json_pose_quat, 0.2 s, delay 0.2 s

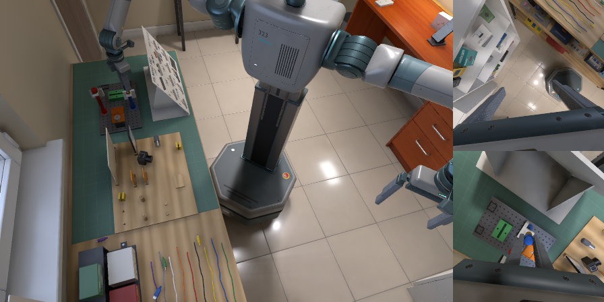R 262 -649 924, 0 0 -100, 34 94 0, 25. L 433 532 1218, 0 0 -100, 0 -100 0, 128. Base. Camera 930 214 1928, -49 -23 -84, -48 87 5
{"right": {"position": [0.262, -0.649, 0.924], "rotation": [0.002, -0.173, -0.985, 0.002], "gripper": 0.025}, "left": {"position": [0.433, 0.532, 1.218], "rotation": [0.000, 1.000, 0.000, -0.001], "gripper": 0.128}, "base": [0.000, 0.000, 0.000]}

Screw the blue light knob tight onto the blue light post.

{"right": {"position": [0.263, -0.648, 0.921], "gripper": 0.000}}
